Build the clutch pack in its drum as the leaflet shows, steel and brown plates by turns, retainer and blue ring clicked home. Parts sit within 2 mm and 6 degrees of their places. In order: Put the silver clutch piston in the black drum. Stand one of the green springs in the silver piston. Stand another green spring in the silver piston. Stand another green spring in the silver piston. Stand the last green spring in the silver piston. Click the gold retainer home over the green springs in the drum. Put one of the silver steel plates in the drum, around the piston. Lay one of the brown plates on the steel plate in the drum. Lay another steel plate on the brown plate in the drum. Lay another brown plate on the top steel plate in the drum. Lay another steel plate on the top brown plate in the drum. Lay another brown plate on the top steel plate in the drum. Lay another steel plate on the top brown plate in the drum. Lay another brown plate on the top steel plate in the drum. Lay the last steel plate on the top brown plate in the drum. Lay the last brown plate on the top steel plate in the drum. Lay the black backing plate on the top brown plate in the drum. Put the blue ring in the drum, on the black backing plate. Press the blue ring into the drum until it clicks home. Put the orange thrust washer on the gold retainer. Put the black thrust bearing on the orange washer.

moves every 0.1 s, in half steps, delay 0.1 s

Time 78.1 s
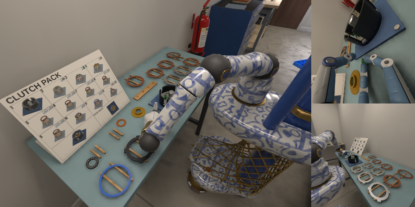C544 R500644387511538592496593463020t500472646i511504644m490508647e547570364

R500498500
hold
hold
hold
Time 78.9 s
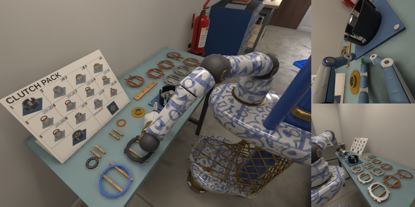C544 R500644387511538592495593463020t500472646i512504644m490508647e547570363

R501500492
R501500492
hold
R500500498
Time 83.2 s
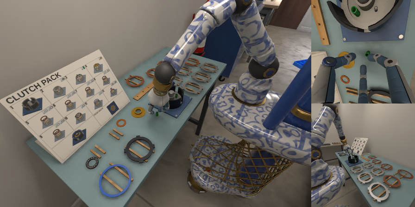C544 R499636385489597521536524410031t500471646i518510647m482511647e564527403

R496496502473484484500
R496498502475484484500
R496498502481486488500
R498500502487490491500
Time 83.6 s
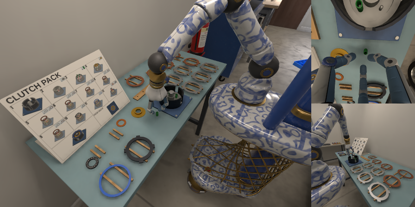C544 R499636385497600503548504412031t500471646i518510647m482511647e562529412

R500500500492496495500
hold
hold
hold
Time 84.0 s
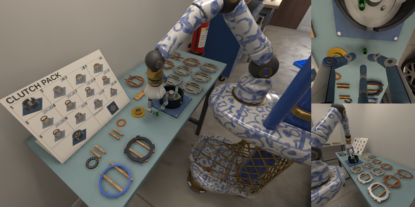C544 R499636384500600500550500413031t500471646i518510647m482511647e561530414

hold
Rt500504500i503502500m486508500
Rm483509501
Rm483509501
Rm482510500
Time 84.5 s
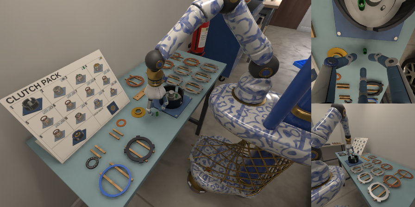C544 R499636384500600500550500413041t500475646i521512647m468518648e561530414

Rm483510498
Rm488507498
hold
hold
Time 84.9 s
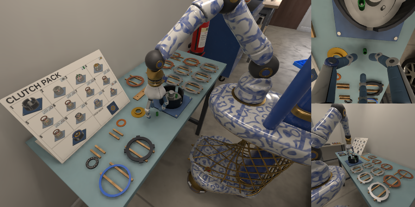C544 R499636384500600500550500413053t500475646i521512647m453527646e561530414

Rm499501500
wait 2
R506504497
R510508495502500500500
R506514495
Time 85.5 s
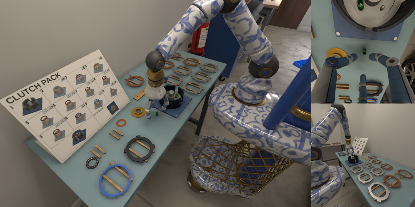C544 R500637384500600500549500413054t500475646i521512647m452528646e561530414

R502520498
R500526500
R502530502
R502526500
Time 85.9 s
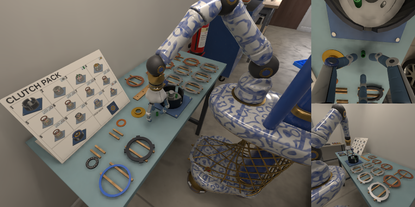C544 R500642384500600501550500413054t500475646i521512647m452528646e559532414

R500518500
hold
hold
hold
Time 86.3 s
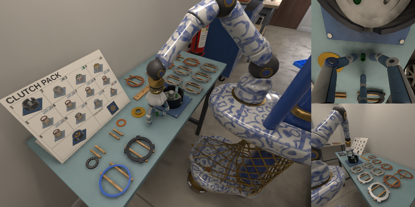C544 R500644384500600501550501413054t500475646i521512647m452528646e558533413

R500500500
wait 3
Rt500511500i490495500
hold
Ri492495500
hold
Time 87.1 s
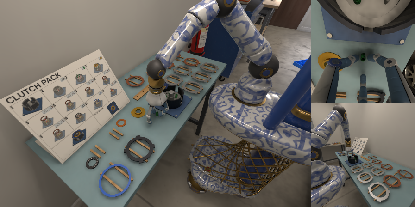C544 R500644384500600501550501413042t500485646i514508647m452528646e558533413

hold
Rt500502500i497498499
Rt500503500i496497498
Rt500504500i496496498
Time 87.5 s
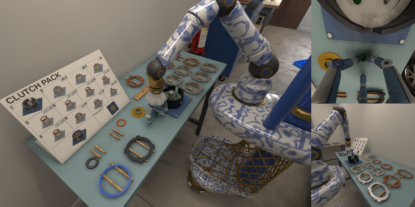C544 R500644384500600501550501413041t500486647i512508647m452528646e558533413

Ri496495497
Rt500504499
Rt500504498i496494497
hold
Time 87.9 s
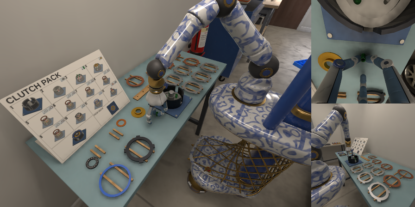C544 R500644384500600501550501413039t500487648i511507646m452528646e558533413

R500496500
R500472500
R502446500500498500500
R507432505500494498500
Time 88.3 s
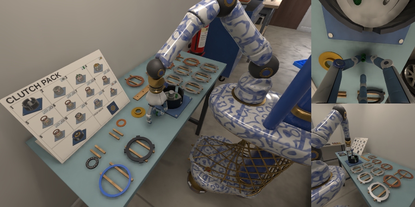C544 R500640384500600500550501413039t500487647i511507646m452528646e560530414

R511428511500486498500
R522432518500474500500
R535442527500466500500
R544456538500464498500
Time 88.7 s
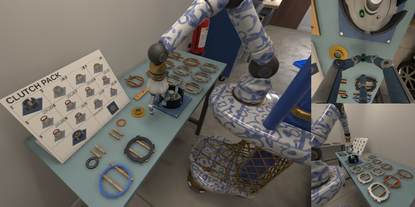C544 R504626387499600501561501421039t500487647i511507646m452528646e570523417

R550470544500462498500
R556488547500462498500
R556504547500462500500
R548520542500462500500
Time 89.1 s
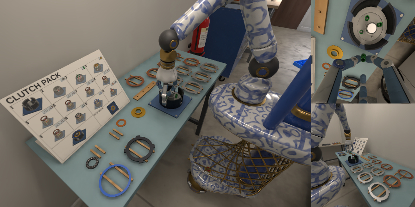C544 R515621396500600500581501441039t500487647i511507646m452528646e582517420

R537530533500464498500
R522534518500472498500
R511530509500480500500
R504518504500488500500
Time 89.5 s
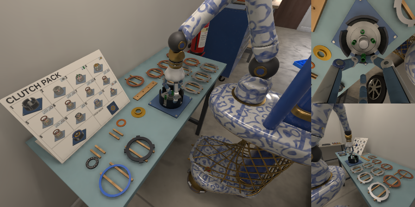C544 R522628402500600500592500462039t500487647i511507646m452528646e583517423

R502506500
hold
hold
hold
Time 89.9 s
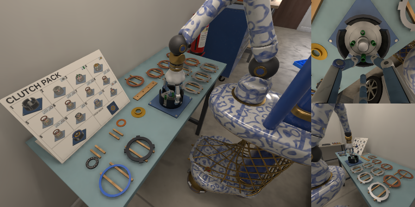C544 R522629402500600500594500465039t500487647i511507646m452528646e583517424

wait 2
R500500500
R498502500
R498506500
R500508500
R500510500
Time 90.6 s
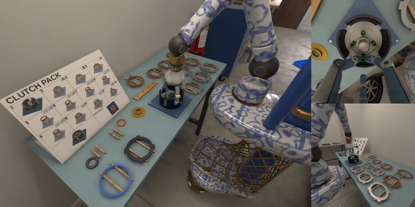C544 R522630402500600500594500465039t500487647i511507646m452528646e582518424

R500510500
R500510502
R500510502
R500510500
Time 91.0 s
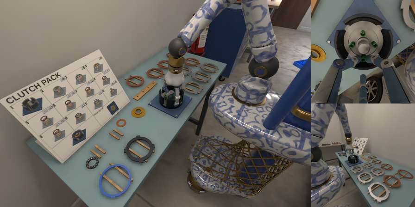C544 R522633402500600500594500465039t500487647i511507646m452528646e580519424

R500510500
R500510500
R500510500
R500510500
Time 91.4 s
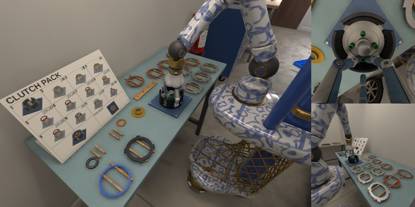C544 R522635402500600500594500465039t500487647i511507646m452528646e579520425

R500510500
R500510500
R502510500
R502510500
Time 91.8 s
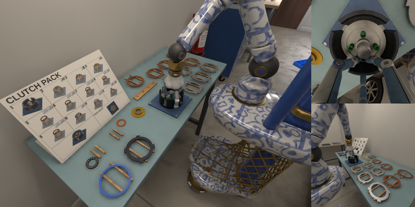C544 R522637402500600500594500465039t500487647i511507646m452528646e578520425

R500510500
R500508500
R500500500
Rt500499499i501499500
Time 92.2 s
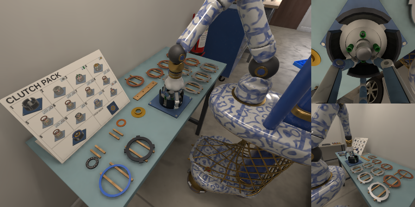C544 R522638402500600500594500465039t500487647i511508646m452528646e577521425

Rt500498499i502498501
Rt500499498i503497501
Ri502496500
Rt500502499i500496499
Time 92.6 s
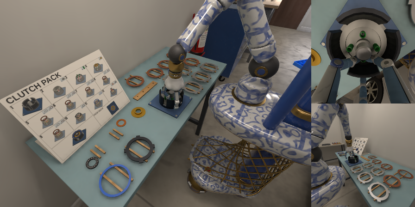C544 R522638402500600500594500465042t500485646i514506648m452528646e577521425

Rt500501500i501498499
Rt500491500i508503500
Rt500486499i512506500
Rt500487499i511507500
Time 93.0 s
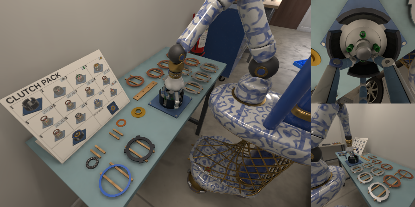C544 R522638402500600500594500465050t500478645i520508647m452528646e577521425

Rt500497500i502504500
Rt500503501i497501499
Rt500505501i495499499
Rt500503501
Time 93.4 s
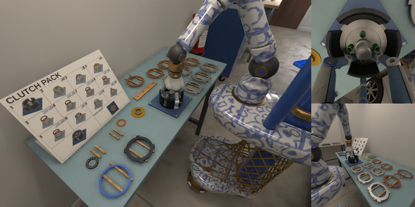C544 R522638402500600500594500465054t500476646i522512647m452528646e577521425

Ri498500500
hold
hold
R500486502
R500472502
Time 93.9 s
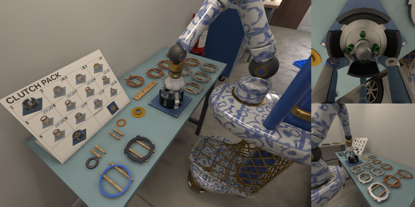C544 R522637402500600500594500465052t500477646i520512647m452528646e578520425

R500458500
R500452498
R500452500
R500460500
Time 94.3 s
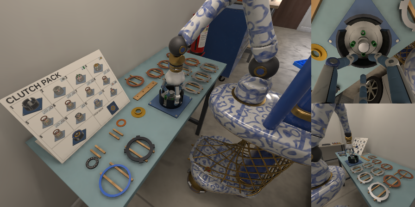C544 R522628402500600500594500465052t500477646i520512647m452528646e583517423

R500476500
hold
hold
hold
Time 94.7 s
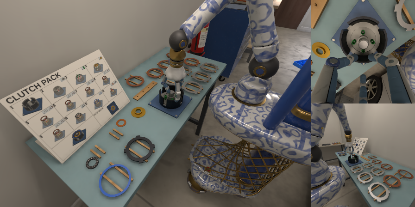C544 R522625402500600500594500465052t500477646i520512647m452528646e585516423

Rt500497501i502501501m499501500
Rt500483505i515508505m493504502
Rt500464506i533519505m485508502
Rt500453501i544525500m481511500
Rt500460495i538522495m484509498
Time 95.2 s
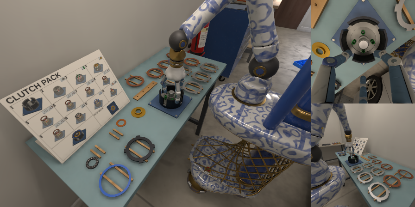C544 R522625402500600500594500465107t500443653i548528653m438536648e585516423

Rt500475494m491505498
Ri510506496
hold
hold
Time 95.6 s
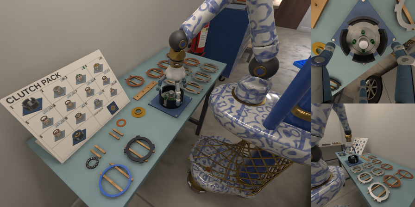C544 R522625402500600500594500465142t500419647i571541647m429541646e585516423

R482486496t500501500i499500500m501499500
R459474492t500513500i494497500m506496500
R431478486i489494500m511494500
R410488480t500510500i490494500m510494500
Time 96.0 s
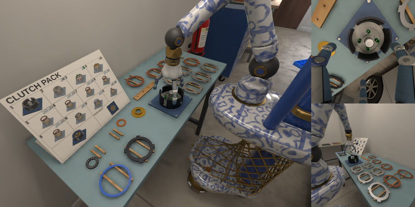C544 R514621400500600500594500465131t500429647i565538647m435537647e580519424

R400504477t500506500i491494500m510495500
R398514477t500505500i491494500m510494500
R400528479t500505500i490494500m510494500
R406542478t500505500i490495500m510494500
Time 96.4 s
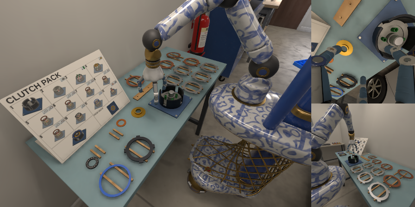C544 R492623395501600500594499465108t500436647i553530647m448530647e561532424

R420558479t500506500i490495500m510494500
R434568486t500507500i490494500m510494500
R459566492t500508500i490494499m510494498
R480556496t500509499i490494494m510494493
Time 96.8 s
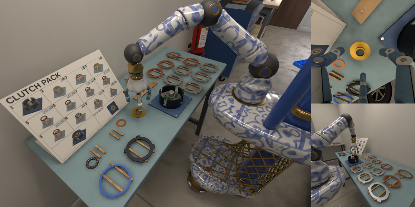C544 R478636392501600500594499465084t500444647i541524647m460523646e548546420

R494532499t500509499i490494490m511494489
Rt500508500i490494487m509495488
Rt500510495i496498494m504498494
R502498500500498500500t500512491i497498495m502499496
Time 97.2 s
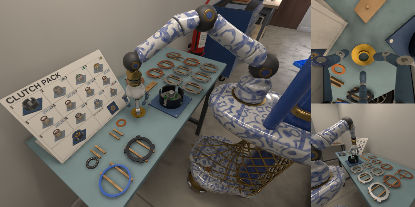C544 R477640392500600500594500465058t500455646i529517635m472516634e547548420

Rt500512488
R500500500500500500500t500511493i495497497m505497497
Rt500514498i485492492m515492492
Rt500498501i500501500m500501500
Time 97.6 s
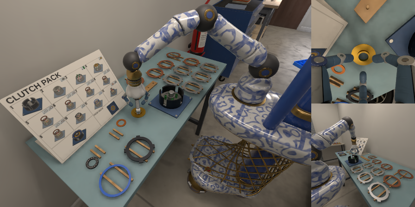C544 R477640392500600500594500465039t500471635i524513631m477513631e547548420

R500502500t500498497i503502501m497502501
R500510500t500495498i508504504m492504504
R502520500t500499498m496502502
R502530500t500500499
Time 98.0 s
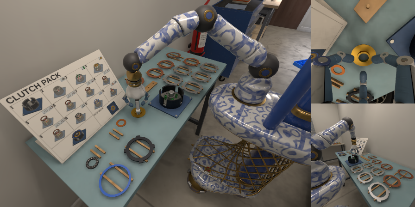C544 R477643392500600500594500465046t500468634i527515633m474515632e546549420

R500534500t500500499
R500530502
R500520502
R500508500
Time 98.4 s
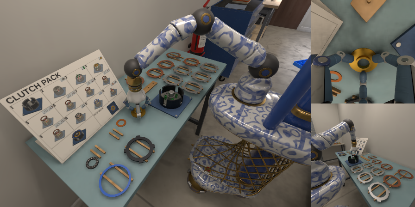C544 R477649392500600500594500465047t500469633i527515633m473516633e545552420

hold
R502500500
hold
Ri500501500
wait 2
Rt500505500i496498500m504497500
Rt500510500
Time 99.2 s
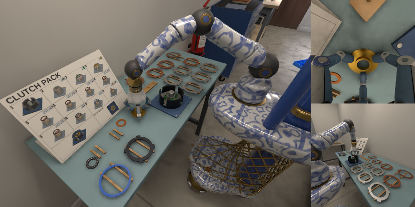C544 R477649392500600500594500465046t500469633i527515633m473515633e545552420

Ri496497500m504497500
Rt500505500i496497500m505498500
Rt500497500i496498500m505498500
Rt500499499i498499499m502499499
Rt500503498i495498497m505497497
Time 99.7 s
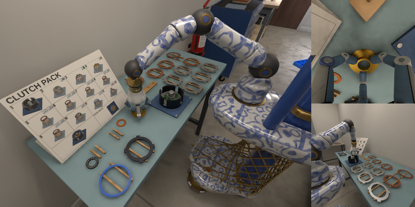C544 R478649392500600500594500465035t500475633i523513633m478513633e545551420

Rt500506497i492496495m508496495
R500496500t500506497i491495495m509495495
R500492500
R502478502
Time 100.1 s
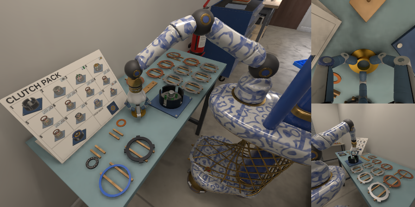C544 R477649392500600500594500465032t500477632i522512632m479512632e545551420

R506458503i492496496
R519440508
R538428517
R556428525
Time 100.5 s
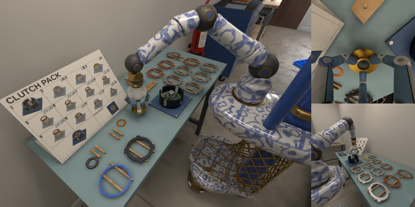C544 R480639393500600500594500465032t500477632i522512632m479512632e551543422

R573440532
R583454535
R588464538
R592474540
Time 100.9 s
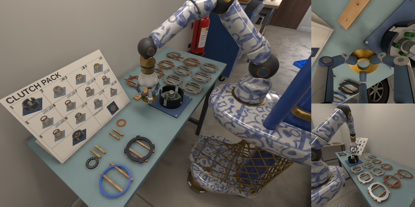C544 R496628400499600500594501465032t500477632i522512632m479512632e567528427

R594484542
R590494540
R577502533
R556514523
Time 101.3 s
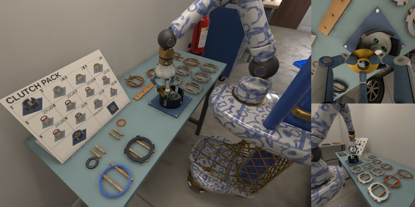C544 R515625408499600500594501465032t500477632i522512632m479512632e582519427

R529524513
R510524505
R504514502
hold
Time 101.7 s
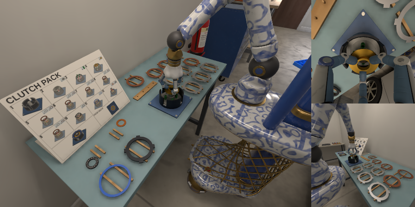C544 R521630411500600500594500465032t500477632i522512632m479512632e583518428

hold
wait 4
R498500500
R496504500
R496508500
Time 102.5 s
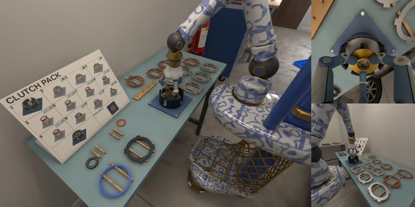C544 R521630411500600500594500465032t500477632i522512632m479512632e582519428

R498512500
R500518500
R502524500
R500524500
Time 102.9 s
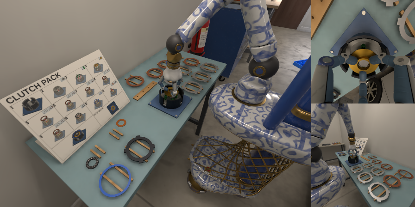C544 R520633411500600500594500465032t500477632i522512632m479512632e580520429

R500518500t500506497i492497497m508497496
R500514500
R500512500
R500514500
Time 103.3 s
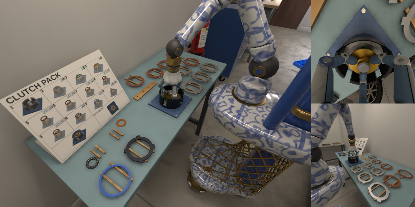C544 R520637411500600500594500465032t500477631i522512632m479512632e578522430

R500518500
R500522500t500505498i492495496m508495496
R502526500
hold
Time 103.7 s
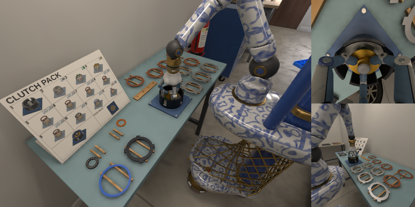C544 R520638411500600500594500465032t500478630i522513630m479513630e578522430

hold
R500514500
R500506500
R500498500
